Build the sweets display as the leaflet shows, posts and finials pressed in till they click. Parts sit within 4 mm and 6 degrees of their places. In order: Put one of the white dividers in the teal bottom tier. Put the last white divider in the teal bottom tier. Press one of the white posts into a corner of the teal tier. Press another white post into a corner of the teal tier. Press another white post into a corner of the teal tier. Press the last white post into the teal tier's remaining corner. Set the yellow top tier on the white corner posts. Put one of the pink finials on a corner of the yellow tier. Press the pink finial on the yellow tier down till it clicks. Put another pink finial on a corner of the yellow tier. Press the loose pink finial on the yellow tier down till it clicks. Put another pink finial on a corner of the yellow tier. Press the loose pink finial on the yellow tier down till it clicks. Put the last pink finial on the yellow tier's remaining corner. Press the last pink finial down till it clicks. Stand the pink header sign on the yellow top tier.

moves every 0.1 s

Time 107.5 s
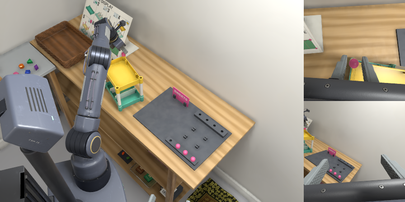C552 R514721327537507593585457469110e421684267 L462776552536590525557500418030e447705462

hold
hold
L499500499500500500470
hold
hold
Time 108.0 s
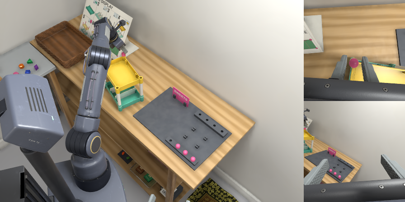C552 R514721327537507593585457469110e421684267 L461776552536590525558499418030e447704462

hold
hold
hold
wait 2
L500499499
L500503499
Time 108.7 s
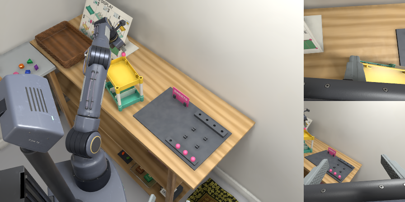C552 R514721327537507593585457469110e421684267 L461776552536590525557499418000e447704462

L500507499
L500509499
L501508500
L501512500
L501515500
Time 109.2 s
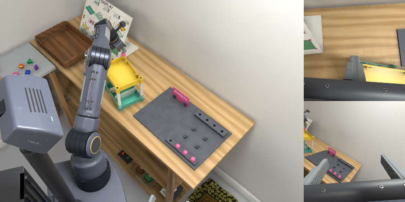C552 R514721326537507593585457469110e421684267 L462778553536590526557500418000e447705463

hold
hold
L500507499
L500501499
L500496499
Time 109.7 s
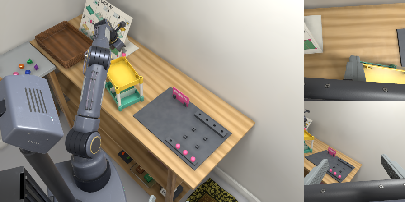C552 R514721326537507593585457469110e421684267 L462778552536590526557500418000e447705463

L499492499
L499491499
hold
hold
hold
L500499499500500500532
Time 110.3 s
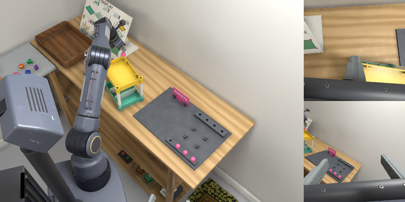C552 R514720327537507593585457469110e421684267 L461776552536590525558499418000e446704462

hold
hold
hold
hold
hold
